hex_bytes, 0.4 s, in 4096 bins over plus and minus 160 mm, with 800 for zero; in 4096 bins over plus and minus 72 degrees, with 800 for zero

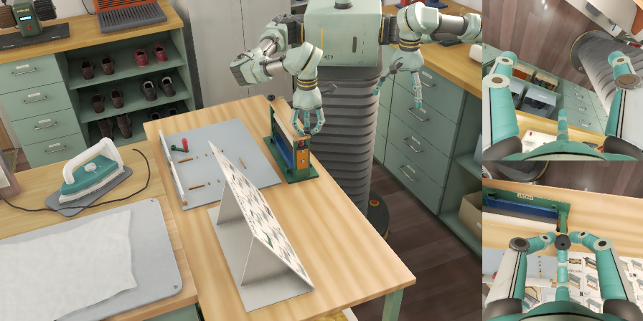R 140 783 1208, 0 100 0, -9 0 -100, 23, tips 0 -20 147, 17 9 147, -17 9 146. L 450 721 1282, 0 100 0, -97 0 23, 142, tips 0 82 147, 71 -41 147, -71 -41 147. Base. Camera 1875, -5 59 80, 100 9 0

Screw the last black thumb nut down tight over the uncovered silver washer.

7FC7FA8058017FD6FEC458007A980585182E8077AE836805800800800800800800000800800800800800800800800800800800800
